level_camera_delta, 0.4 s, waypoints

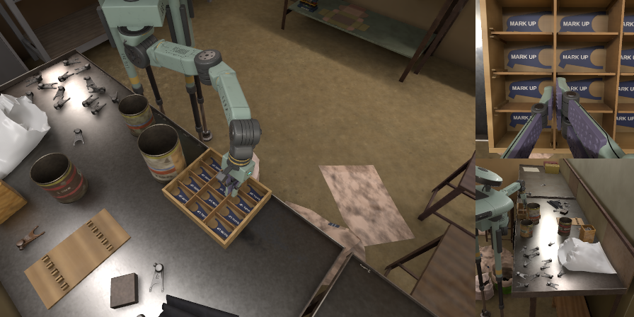R -21 787 418, -14 97 -17, -76 1 65, 2. Base. Camera 840, -1 82 57, 100 1 0

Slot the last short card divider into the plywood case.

R499517500502500499498 B500500500
